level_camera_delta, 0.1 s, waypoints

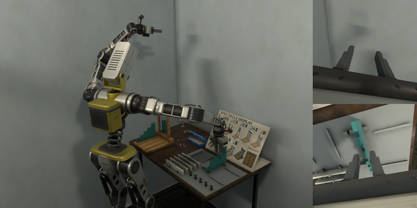R 342 898 1554, 0 100 0, 56 0 -83, 24. L 1 169 2029, 82 17 55, 55 0 -83, 48. Base. Camera 1018, -2 33 94, 100 6 0

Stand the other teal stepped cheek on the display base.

R501528500500500500500 L500500500 B500500500
